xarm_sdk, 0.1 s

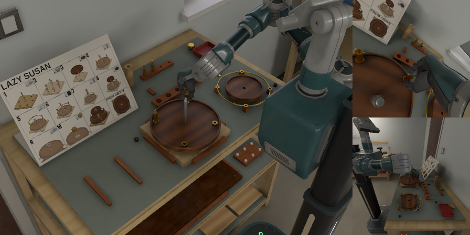R 490 26 108, 2 -1 -100, 99 -13 2, 14, tips 15 26 125, 15 67 125, 7 43 73, -9 39 64, -21 39 59. Base. Camera -291 785 1066, 53 -48 -70, -68 -74 0
arm.set_servo_cartesian([489.5, 25.6, 107.7, 179.1, 0.2, 82.7])
arm.set_gripper_position(121)
arm.move_thumb(14.9, 26.4, 124.7)
arm.move_index(14.9, 66.9, 125.3)
arm.move_middle(6.7, 43.3, 73.3)
arm.move_ring(-9.5, 39.2, 63.9)
arm.move_little(-21.0, 39.4, 58.8)
base.move(0.0, 0.0, 0.0)

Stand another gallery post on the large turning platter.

arm.set_servo_cartesian([489.5, 25.7, 115.3, 179.1, 0.2, 82.7])
arm.set_gripper_position(123)
arm.move_thumb(15.0, 27.1, 124.7)
arm.move_index(14.7, 66.7, 125.2)
arm.move_middle(6.6, 43.1, 73.2)
arm.move_ring(-9.5, 39.3, 65.2)
arm.move_little(-20.7, 39.5, 59.0)
